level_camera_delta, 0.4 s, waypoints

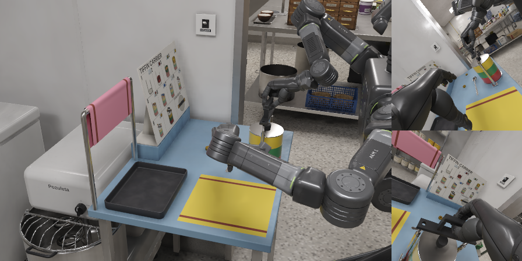R 251 586 1337, -35 93 9, -79 -35 50, 0, tips 16 44 122, 23 54 125, 5 49 123, -10 44 56, -22 42 51. L 105 614 1081, 6 86 50, -10 50 -86, 96, tips 15 12 123, 21 -106 124, 4 -106 125, -13 -107 122, -28 -104 102. Base. Camera 1642, 0 45 89, 100 0 0

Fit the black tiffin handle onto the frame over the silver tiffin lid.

R500505500499499500500t500508497i499497499m500496498r500500500l501499501 L500500500 B500500500
